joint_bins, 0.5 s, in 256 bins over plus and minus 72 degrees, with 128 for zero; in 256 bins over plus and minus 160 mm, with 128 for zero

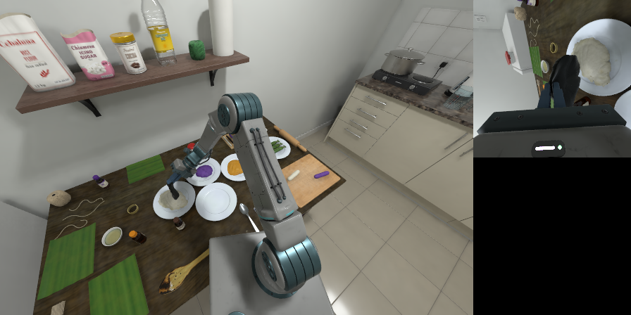R joints -14 48 16 104 66 48 129, 448 400 196, -29 77 -57, 21 -53 -82, 5. Torso joints 591. Base. Camera 1 141 839, 65 -8 -75, -13 -99 0

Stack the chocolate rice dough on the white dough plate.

121 130 128 120 127 124 136 16 128 128 128 128
